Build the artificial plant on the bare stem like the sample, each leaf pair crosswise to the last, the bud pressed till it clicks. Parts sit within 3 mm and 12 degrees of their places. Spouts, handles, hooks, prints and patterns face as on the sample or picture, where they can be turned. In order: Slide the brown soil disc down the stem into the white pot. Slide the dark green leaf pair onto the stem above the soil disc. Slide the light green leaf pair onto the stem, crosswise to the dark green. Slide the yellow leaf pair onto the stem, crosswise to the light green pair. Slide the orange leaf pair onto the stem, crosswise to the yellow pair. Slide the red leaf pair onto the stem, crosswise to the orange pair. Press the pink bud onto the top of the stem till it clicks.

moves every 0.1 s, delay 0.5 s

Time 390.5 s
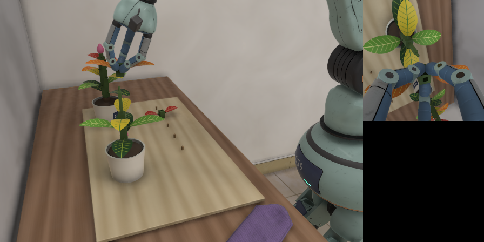C527 R463549409464593498414468540013t500494647i507507647m477515647e570469422

R500510499
R500509500
R500508500
R500511500
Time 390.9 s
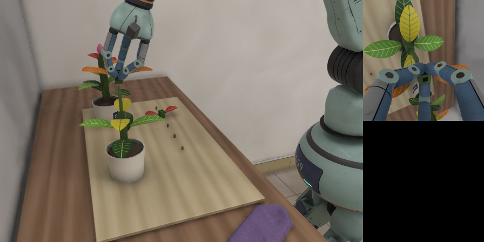C527 R462553406468595498411471536013t500494647i507507647m477515647e565471421

R500516500
R500524500
R500528499
R500525499
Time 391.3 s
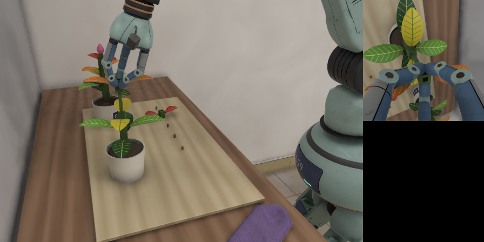C527 R463557406469595497411472536013t500494647i507507647m477515647e564472421

R500516500
R501508500
hold
hold
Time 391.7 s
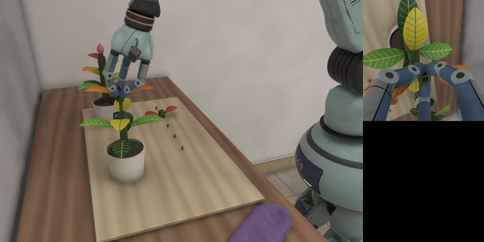C527 R463564406469595497411471536013t500494647i507507647m477515647e562473421

hold
Rt500495500i500493499m496502499
Rt500497499i499493499m497502499
Ri499493499m497502499
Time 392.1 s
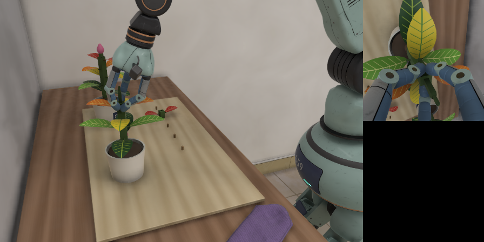C527 R463571405468595498411471536013t500495646i507508647m477516646e560474420

Rt500499500i500499500m495503500
Rt500501501i500501500m493502501
Rm494501501
hold
hold
